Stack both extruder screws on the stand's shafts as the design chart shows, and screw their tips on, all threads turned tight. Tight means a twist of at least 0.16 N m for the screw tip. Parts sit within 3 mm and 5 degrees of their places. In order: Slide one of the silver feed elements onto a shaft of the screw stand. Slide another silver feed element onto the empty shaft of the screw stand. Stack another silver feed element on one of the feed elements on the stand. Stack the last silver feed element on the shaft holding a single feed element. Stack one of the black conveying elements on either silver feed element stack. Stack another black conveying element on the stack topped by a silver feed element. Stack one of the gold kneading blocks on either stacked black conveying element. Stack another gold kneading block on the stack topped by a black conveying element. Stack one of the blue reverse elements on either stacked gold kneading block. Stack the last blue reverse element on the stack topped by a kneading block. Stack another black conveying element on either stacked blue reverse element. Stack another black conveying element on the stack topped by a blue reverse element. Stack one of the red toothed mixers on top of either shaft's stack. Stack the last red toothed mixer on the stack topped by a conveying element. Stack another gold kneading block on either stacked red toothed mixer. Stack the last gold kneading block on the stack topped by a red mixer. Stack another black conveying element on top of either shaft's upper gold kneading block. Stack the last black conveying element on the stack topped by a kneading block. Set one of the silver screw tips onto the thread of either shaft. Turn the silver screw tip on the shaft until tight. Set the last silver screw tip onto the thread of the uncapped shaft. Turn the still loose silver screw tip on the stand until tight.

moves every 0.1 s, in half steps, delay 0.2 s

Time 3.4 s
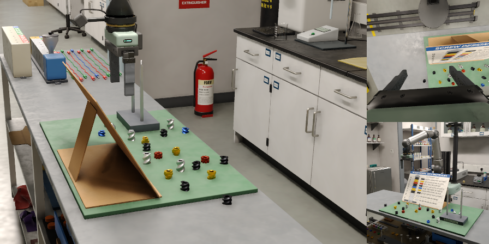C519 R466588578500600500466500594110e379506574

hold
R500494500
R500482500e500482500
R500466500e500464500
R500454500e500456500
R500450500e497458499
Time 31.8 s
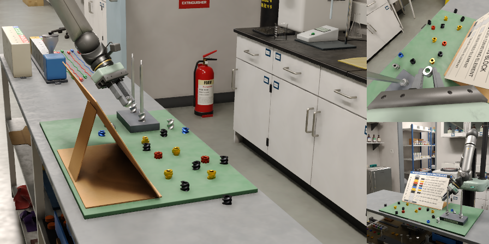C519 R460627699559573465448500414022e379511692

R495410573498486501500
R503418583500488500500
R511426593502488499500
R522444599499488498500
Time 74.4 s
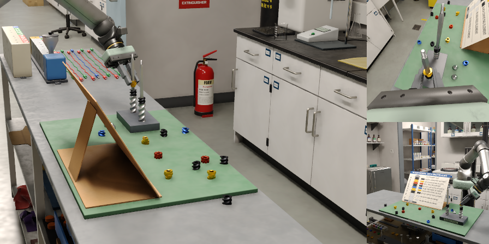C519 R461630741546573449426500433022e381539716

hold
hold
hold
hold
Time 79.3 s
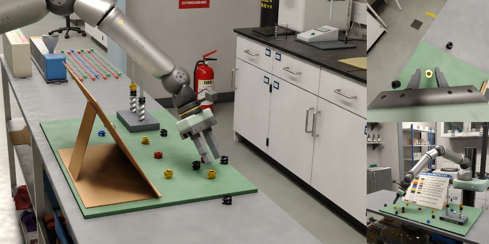C519 R522648618543585470443500418036e423545643

R498534501
R498538501
R500534500
R500526500
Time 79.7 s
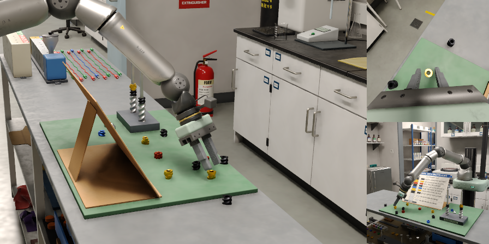C519 R522654619543585470443500418036e425549643

R500516500
R500508500500500500465
hold
hold
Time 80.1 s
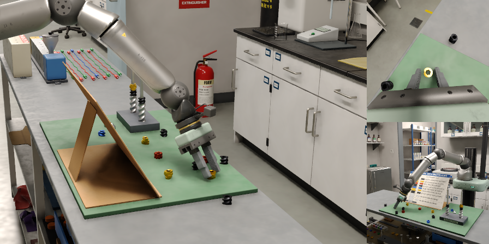C519 R522658619544585470443500418034e426552644

hold
R500498500
R498482501
R497460503
R491436516500498500500e482448514
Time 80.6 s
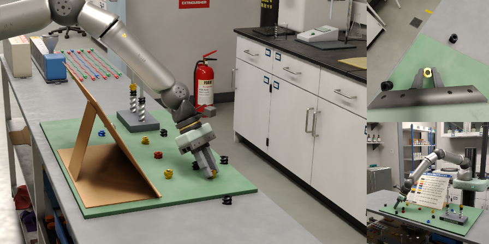C519 R521657619543585470443500418022e425551644

R485418532500496500500
R476410555500496500500
R468412571500494500500
R460422585500492500500
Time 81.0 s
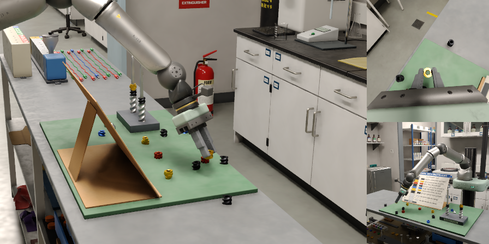C519 R519643624544585471444500417022e422541646

R456430591500492500500
R454440596499492503500
R454446600499492503500
R453452603500492500500
